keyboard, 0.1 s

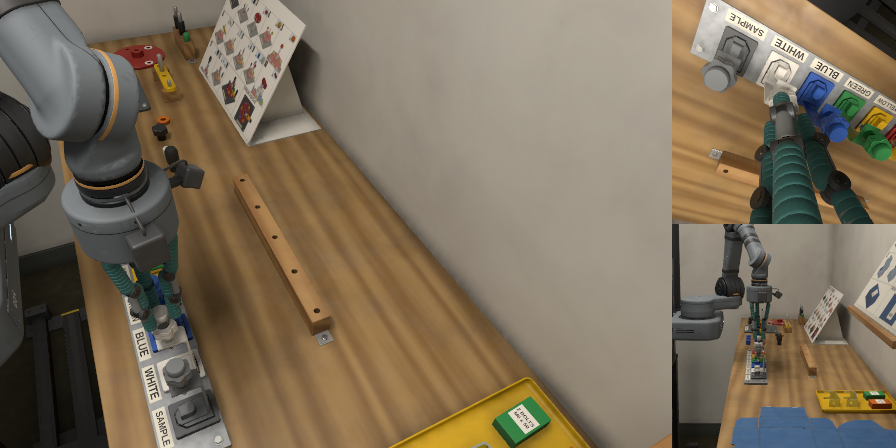R -202 510 373, 0 100 0, -99 0 -14, 21. Base. Camera 672, 3 69 73, 100 -4 0

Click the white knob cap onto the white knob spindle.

> f1 x21
